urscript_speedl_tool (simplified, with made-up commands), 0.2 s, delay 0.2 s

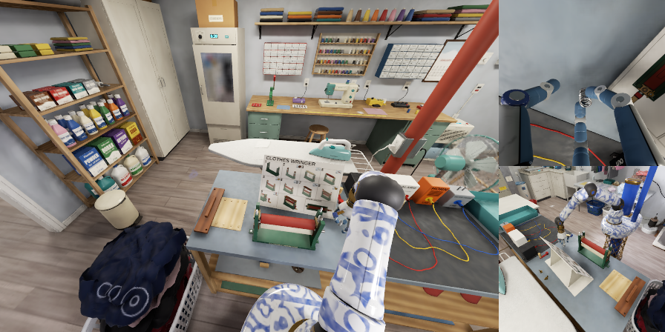R 469 758 474, 0 100 0, 15 0 99, 36, tips 0 -46 147, 15 6 147, -15 5 147. Base. Camera 1625, 0 63 77, 100 0 0

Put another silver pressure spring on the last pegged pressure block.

speedl(in_tool([0.054, -0.012, -0.257, -0.02, -0.01, 0.00]), a=5)
rq_move(216)
set_thumb([0.000, 0.000, 0.000])
set_index([0.000, 0.000, 0.000])
set_middle([0.000, 0.000, 0.000])
set_base([0.000, 0.000, 0.00])
